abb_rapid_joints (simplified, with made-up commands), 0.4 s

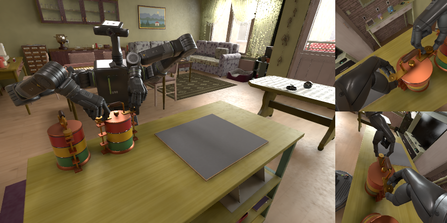R joints 103 41 -69 85 117 -85 -24, 509 -130 182, -20 5 -98, 23 97 0, 20, tips 15 30 124, 25 65 125, 6 65 124, -10 42 56, -22 41 51. L joints 142 26 -106 121 84 -72 111, 448 19 181, 4 -20 -98, -99 -17 0, 19, tips 19 -29 124, 25 -64 125, 5 -63 124, -10 -42 56, -22 -41 51. Torso joints 169. Base. Camera 1186 -70 508, -85 30 -43, 33 94 1
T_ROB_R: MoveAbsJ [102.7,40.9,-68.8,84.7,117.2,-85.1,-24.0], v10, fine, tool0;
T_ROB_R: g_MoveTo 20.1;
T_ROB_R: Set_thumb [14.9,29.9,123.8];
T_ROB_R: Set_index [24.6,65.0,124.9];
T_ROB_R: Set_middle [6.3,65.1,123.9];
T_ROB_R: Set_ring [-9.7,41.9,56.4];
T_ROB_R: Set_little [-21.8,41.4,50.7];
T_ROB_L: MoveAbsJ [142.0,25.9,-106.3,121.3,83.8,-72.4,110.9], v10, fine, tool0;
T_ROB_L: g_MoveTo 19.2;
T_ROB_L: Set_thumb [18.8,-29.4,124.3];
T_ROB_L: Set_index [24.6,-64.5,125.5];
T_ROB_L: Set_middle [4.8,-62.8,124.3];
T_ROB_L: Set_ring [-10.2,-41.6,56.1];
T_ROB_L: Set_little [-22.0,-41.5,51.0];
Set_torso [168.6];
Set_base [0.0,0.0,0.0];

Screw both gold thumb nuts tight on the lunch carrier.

T_ROB_R: MoveAbsJ [102.8,40.9,-68.8,84.9,117.2,-85.1,-23.7], v10, fine, tool0;
T_ROB_R: g_MoveTo 29.9;
T_ROB_R: Set_thumb [14.8,23.5,123.8];
T_ROB_R: Set_index [24.6,71.1,124.8];
T_ROB_R: Set_middle [6.3,71.1,123.8];
T_ROB_R: Set_ring [-9.7,41.1,57.2];
T_ROB_R: Set_little [-21.8,40.4,51.7];
T_ROB_L: MoveAbsJ [142.2,25.9,-106.0,121.2,84.2,-72.6,110.9], v10, fine, tool0;
T_ROB_L: g_MoveTo 29.2;
T_ROB_L: Set_thumb [20.5,-22.9,124.2];
T_ROB_L: Set_index [24.8,-71.8,125.2];
T_ROB_L: Set_middle [4.8,-68.0,124.2];
T_ROB_L: Set_ring [-10.2,-41.3,57.3];
T_ROB_L: Set_little [-21.3,-40.8,52.6];
